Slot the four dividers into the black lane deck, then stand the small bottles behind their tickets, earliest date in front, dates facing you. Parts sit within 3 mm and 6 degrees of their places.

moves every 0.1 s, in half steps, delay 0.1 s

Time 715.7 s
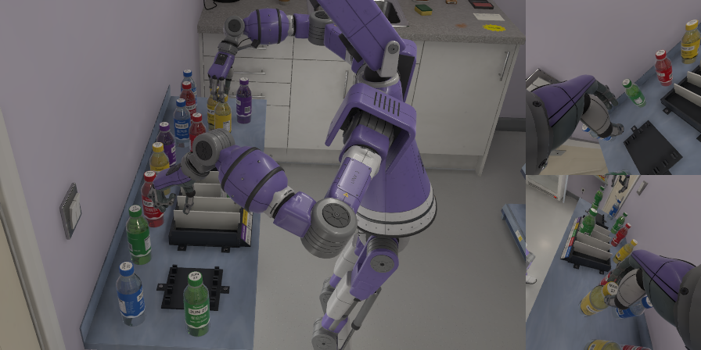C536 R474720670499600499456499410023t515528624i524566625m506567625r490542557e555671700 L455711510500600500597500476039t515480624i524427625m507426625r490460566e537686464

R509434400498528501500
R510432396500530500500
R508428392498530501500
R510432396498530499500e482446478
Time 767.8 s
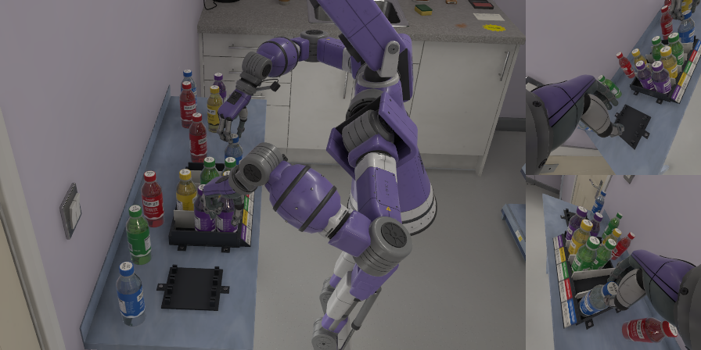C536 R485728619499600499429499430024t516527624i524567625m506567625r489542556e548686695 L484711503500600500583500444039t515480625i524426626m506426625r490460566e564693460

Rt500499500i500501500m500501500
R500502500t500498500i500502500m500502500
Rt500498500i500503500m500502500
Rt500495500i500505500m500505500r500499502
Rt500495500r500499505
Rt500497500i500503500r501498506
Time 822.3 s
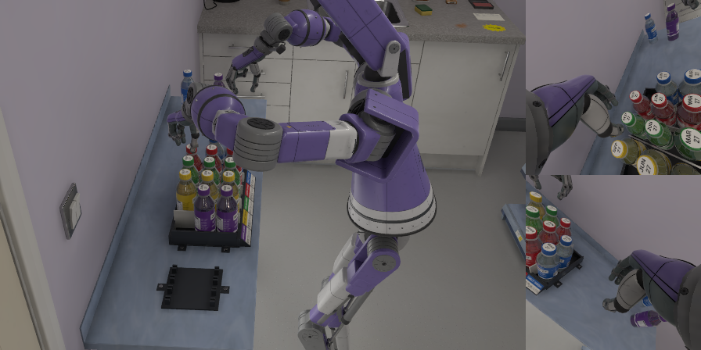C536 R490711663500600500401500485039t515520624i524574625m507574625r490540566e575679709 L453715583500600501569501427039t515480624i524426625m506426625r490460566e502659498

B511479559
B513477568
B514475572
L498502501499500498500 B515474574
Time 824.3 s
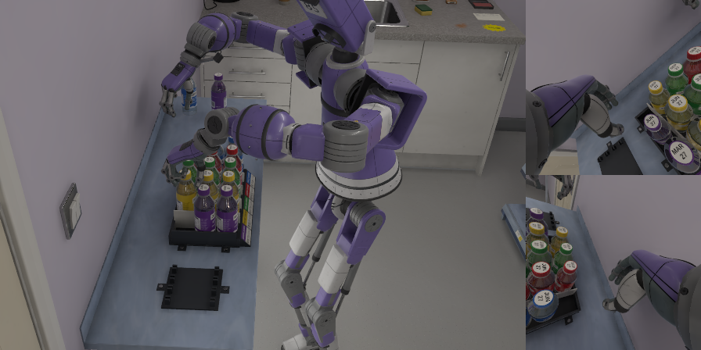C536 R444711629500600500427500432039t515520624i524574625m507574625r490540566e489679714 L458715541500600500598500479039t515480624i524426625m506426625r490460566e547659498

R520504573500484500500 L563494456500490500500
R524506599500478500500 L584492442500488500500
R529510608500474500500 L594492434500488500500
R529510616500474500500 L601494428499486498500
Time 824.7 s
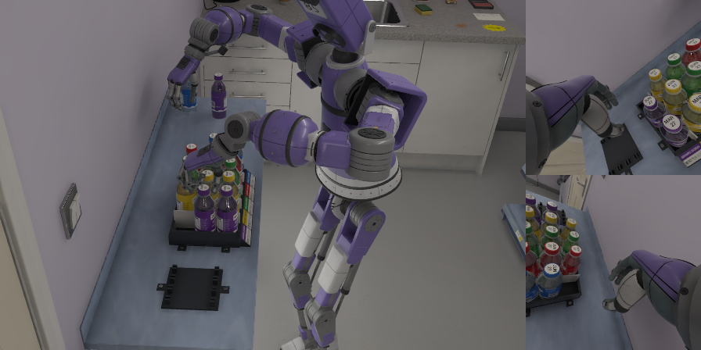C536 R446712641500600500433500425039t515520624i524574625m506574625r490540566e503675724 L469714534500600500599501484039t515480624i524426625m506426625r490460566e562661492

R528510615500474500500 L599494430499486498500
R526512613500474500500e580482522 L597494431499486498500
R525512617500472500500e568492515 L597492429499486498500
R527510615500472500500e554496508 L585494440499488498500
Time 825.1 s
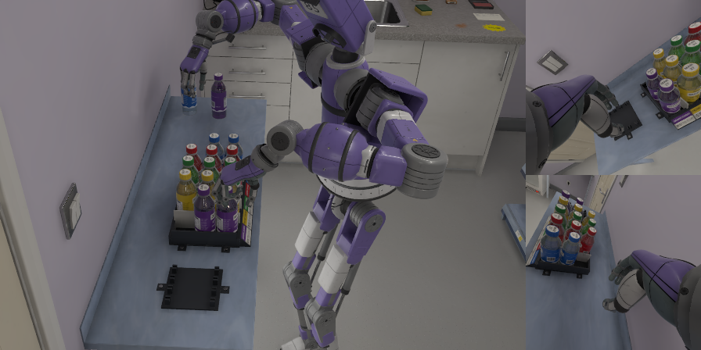C536 R453715669499600499452499412039t515520624i524574625m506574625r490540566e525669732 L493712516499600500600501496039t515480624i524426625m506426625r490460566e589668490

R528512615501472498500e543500505 L571498448499490498500
R528512615502472499500 L550498464499492498500
R526512613500474500500 L528500480
R527514617501474498500 L512502491
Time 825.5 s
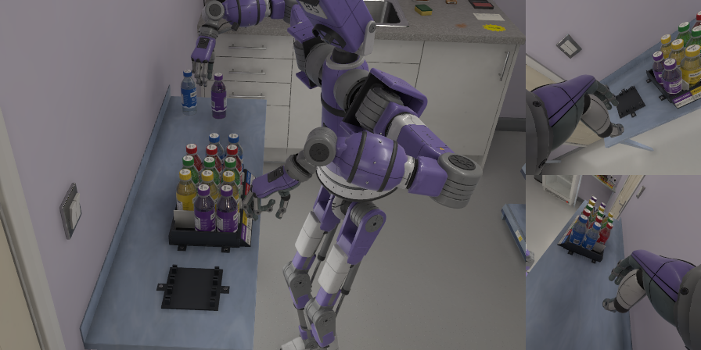C536 R459717694499600499470498404039t515520624i524574625m506574625r490540566e535668734 L509711505499600500600501504039t515480624i524426625m506426625r490460566e606676494

R527516615501472498500
R525518601502474499500
R520518582502480499500
R513514555503486497500
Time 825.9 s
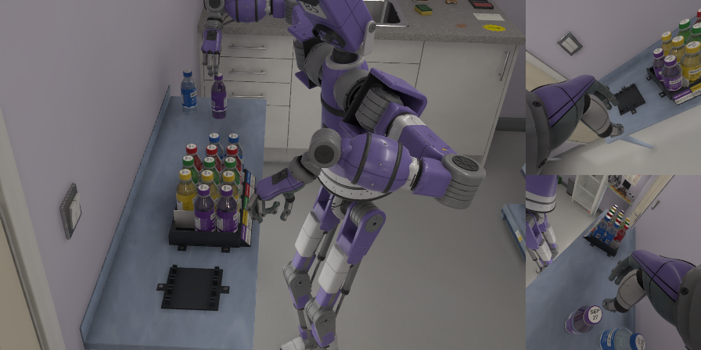C536 R464719716499600497487497401039t515520624i524574625m506574625r490540566e536669734 L511711504500600500600500504039t515480624i524426625m506426625r490460566e608677494

R506512531503490497500
R503508512
R501504504
hold
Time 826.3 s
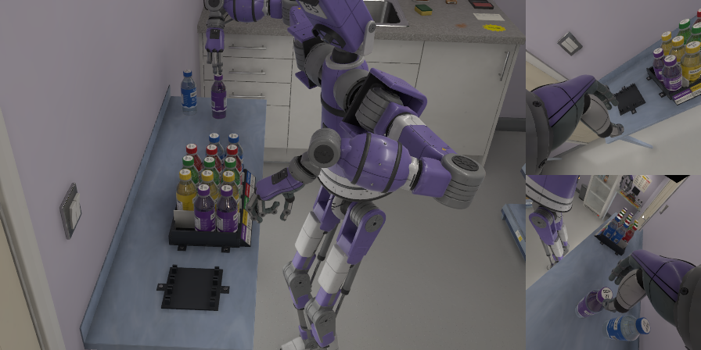C536 R467722727500600498496498400039t515520624i524574625m506574625r490540566e534670734 L511711504500600500600500504039t515480624i524426625m506426625r490460566e608677494

hold
hold
R498508501
R496518501
R498524501
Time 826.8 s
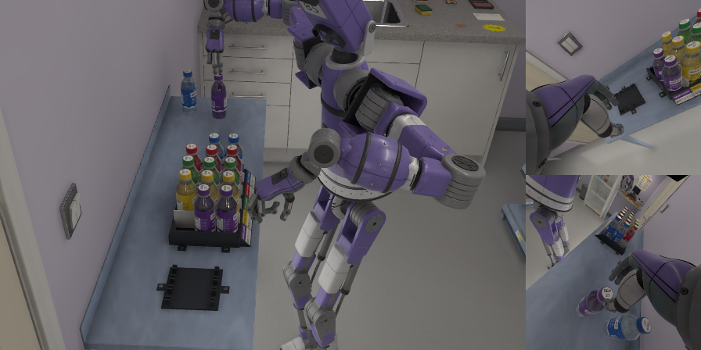C536 R467723727500600499496499400039t515520624i524574625m506574625r490540566e533670734 L511711504500600500600500504039t515480624i524426625m506426625r490460566e607677494

R498526501t500502500i500497500m500498500
R500522500t500504500i500495500m500495500
R500514500
R500508500t500504500i500495500m500495500
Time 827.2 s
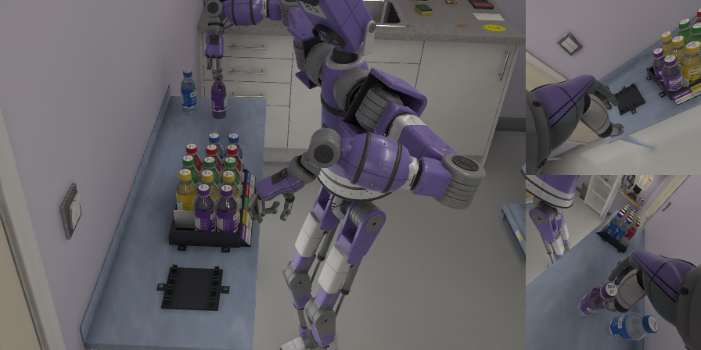C536 R466728727500600499497499400037t515521624i524573625m506573625r490540566e532670734 L511711504500600500600500504039t515480624i524426625m506426625r490460566e607677494

R500504500t499503500i500495500m500495500
Rt499503500i500495500m500495500
Rt499500500i500501500m500498500
R501502502t501507499i499497499m500498499r500500499
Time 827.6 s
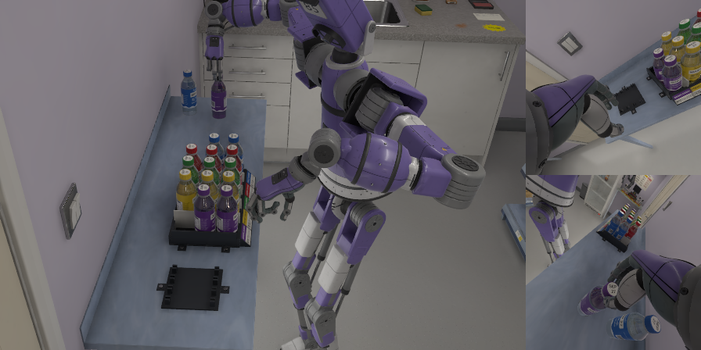C536 R466729727500600499497499400027t515525624i524567626m506567625r490540566e532670734 L511711504500600500600500504039t515480624i524426625m506426625r490460566e607677494

Rt502516496i499493498m500495497r500500497
Rt502518495i499491498m499493497
Rm499492497r500500497
R500500500t501517495i499489497m499491497r500500497
R500496500m500490497
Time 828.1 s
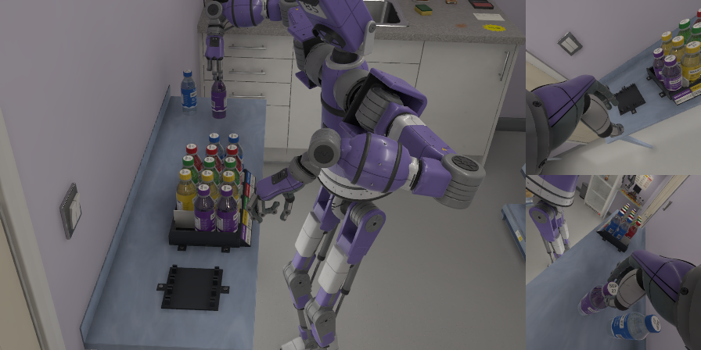C536 R467730727500600499496499400024t516527624i524567625m506567625r490540563e532671734 L511711504500600500600500504039t515480624i524426625m506426625r490460566e607677494

R499492498t501517495r500500497
R498482492t502519495i498489497r500501497
R497470482500504500500t502520494
R498458461500512500500r500501498 L501500498
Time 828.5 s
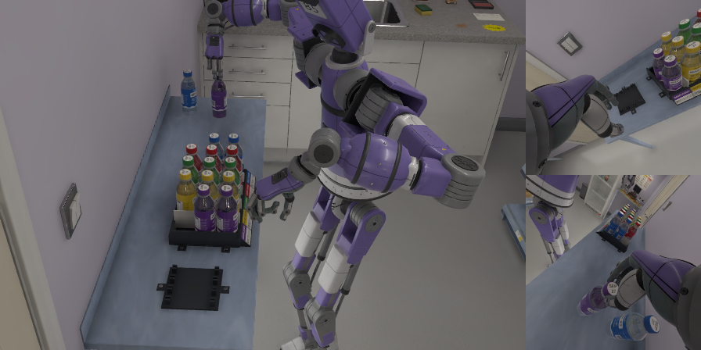C536 R466728726500600499497499400024t515527624i524566625m506566625r490540559e533670734 L511711504500600500600500504039t515480624i524426625m506426625r490460566e607677494

R497446441500518500500r500501498
R495442419498522501500
R493442403498526501500
R490442393498530501500r500501499
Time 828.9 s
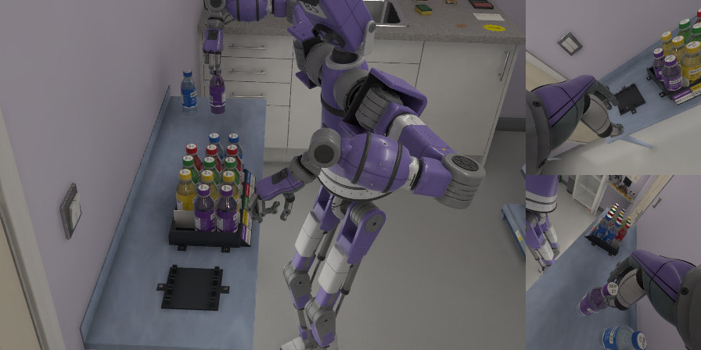C536 R465718714500600499484499401024t515527624i524566625m506566625r490542557e538668734 L511711504500600500600500504039t515480624i524426625m506426625r490460566e608677494

R490440385498532501500e508492500
R490444385498532501500
R489442383498532501500
R490444385498532501500
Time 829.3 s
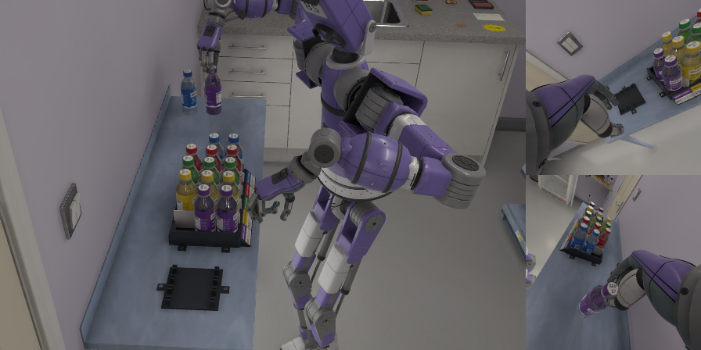C536 R463705690499600499462499408024t515527624i524566625m506566625r490543556e540665734 L511711504500600500600500504039t515480624i524426625m506426625r490460566e608677494

R490444385498532501500
R489442381498532501500
R489444383498532501500e392526481
R491446389498532501500
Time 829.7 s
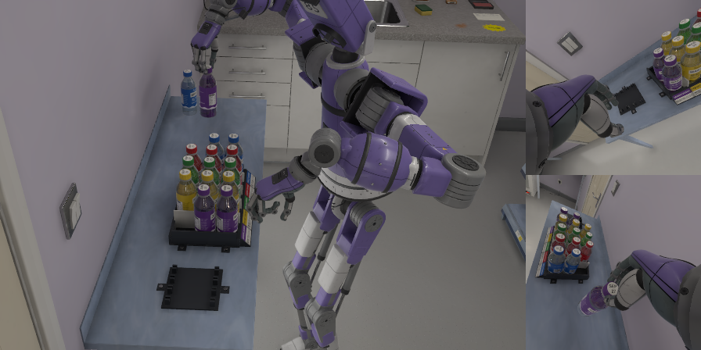C536 R462693664499600500441499419024t515527624i524566625m506566625r490543556e528664732 L511711504500600500600500504039t515480624i524426625m506426625r490460566e608677494

R489446389498532501500e331560433
R489450389498532499500
R489452381500532500500
R489466375500534500500e370484363
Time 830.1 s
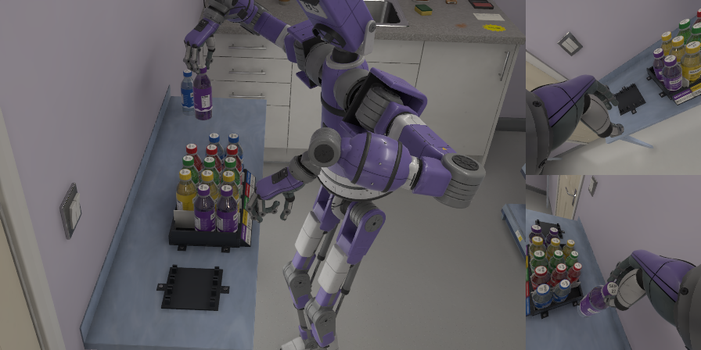C536 R459682640499600499423499436024t515527624i524566625m506566625r490543556e494674718 L511711504500600500600500504039t515480624i524426625m506426625r490460566e608677494

R491476374500532500500e412448379
R493486373500532500500e441422389
R492496376500532500500e463412392
R489496373500532500500e478406386
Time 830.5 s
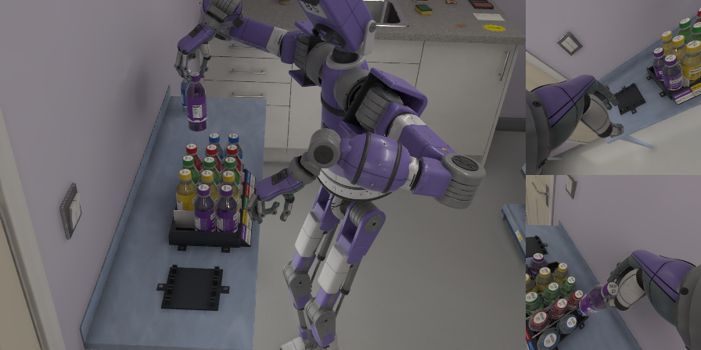C536 R458677616499600499412499453024t515527624i524566625m506566625r490543556e472665690 L511711504500600500600500504039t515480624i524426625m506426625r490460566e608677494

R487500373500532500500e491414380
R486500371501534502500e500428368
R487500375499534502500e512444366
R489506381498532501500e521458370
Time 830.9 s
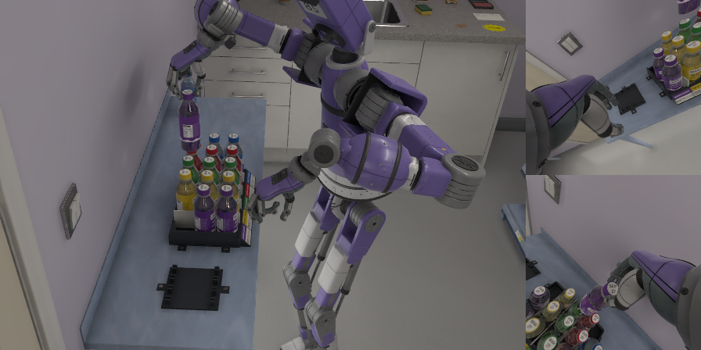C536 R456676588499600500403499476024t515527624i524566625m506566625r490543556e469647662 L511711504500600500600500504039t515480624i524426625m506426625r490460566e608677494

R489514387498532501500e526478371
R489534406498534501500e524502382
R490556430498532501500e517524409
R492580455498532501500e510538429
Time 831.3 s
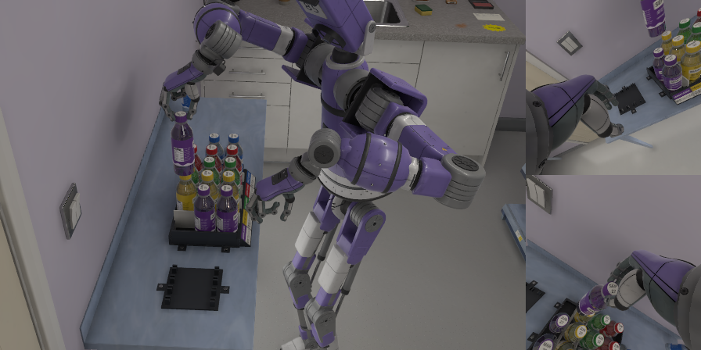C536 R454680560499600501400499504024t515527624i524566625m506566625r490543556e475642634 L511711504500600500600500504039t515480624i524426625m506426625r490460566e608677494

R494604477500534500500e501552450
R495618491500534500500e496560462
R496622499500532500500e494564470
R499614502500528500500e493568475
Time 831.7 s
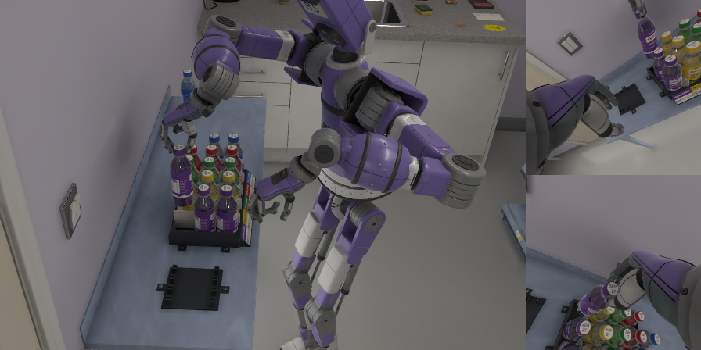C536 R453701553499600501404499528024t515527624i524566625m506566625r490543556e476653621 L511711504500600500600500504039t515480624i524426625m506426625r490460566e608677494

R501596502500522500500e497566480
R501578502500518500500e498562484
R500550500500510500500e500548492
R500528500500506500500
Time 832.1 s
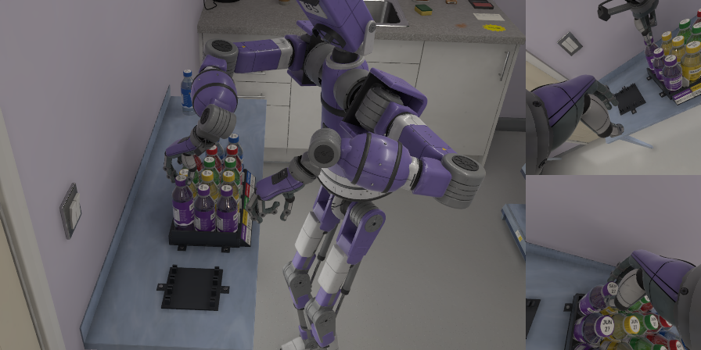C536 R453723553499600501411499545024t515527624i524566625m506566625r490543556e475667617 L511711504500600500600500504039t515480624i524426625m506426625r490460566e608677494

R500506500
hold
hold
R501504502
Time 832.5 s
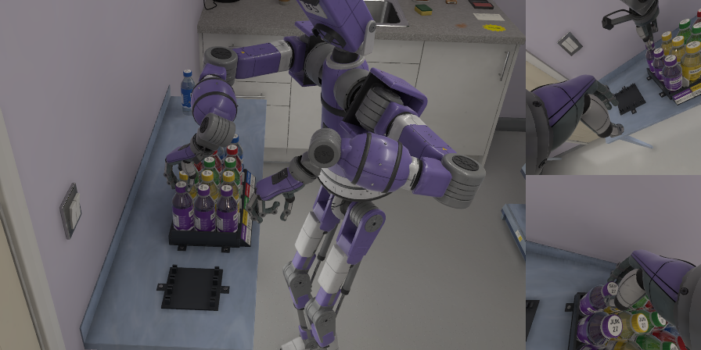C536 R453727553499600501412499548024t515527624i524566625m506566625r490543556e475671616 L511711504500600500600500504039t515480624i524426625m506426625r490460566e608677494

R501508502
R500506500
R500504500t501515496i499491498m500493497
Rt500505499i499497499m500497499
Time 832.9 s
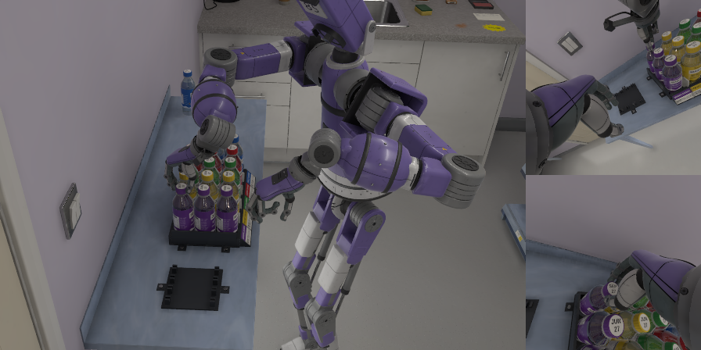C536 R453728554499600501412499547024t515527624i524566625m506566625r490543556e475672616 L511711504500600500600500504039t515480624i524426625m506426625r490460566e608677494

R502502499t500499500i500501500m500501500
Rt500499500i500502500m500502500
R500502500t500499500i500502500m500502500
Rt500498500i500502500m500502500
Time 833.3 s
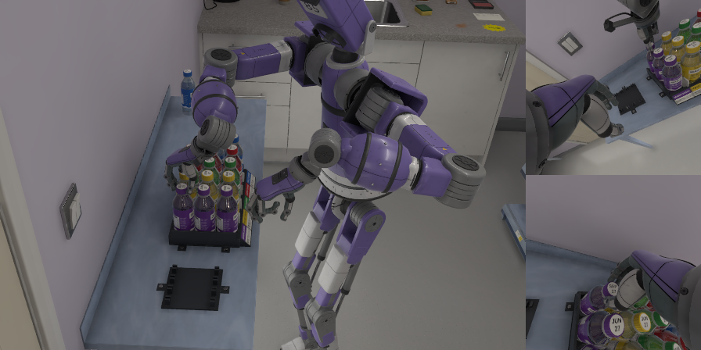C536 R453729554499600501412499547028t515525624i524568626m506568625r490543556e475672616 L511711504500600500600500504039t515480624i524426625m506426625r490460566e608677494

Rt500494500i500506500m500506500r500499502
Rr500499505
Rt500497500r500497506
Rr500498506
